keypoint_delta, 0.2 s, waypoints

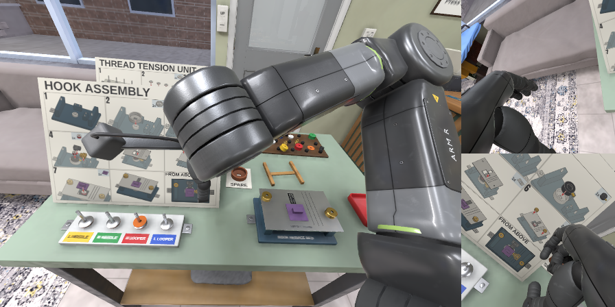R -37 271 225, -1 100 0, -16 0 99, 21, tips 16 22 106, 17 72 108, 6 44 74, -10 40 66, -22 40 59. L -489 104 37, 0 100 0, 48 0 -88, 96, tips 15 12 123, 21 -106 124, 4 -106 125, -13 -107 122, -28 -104 102. Base. Head -29 32. Camera 416, 5 64 76, 100 -8 0

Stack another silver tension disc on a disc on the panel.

R554476530501499496503500505i500500500m500500500r500500500l501499500 L500500500 B500500500 E500500
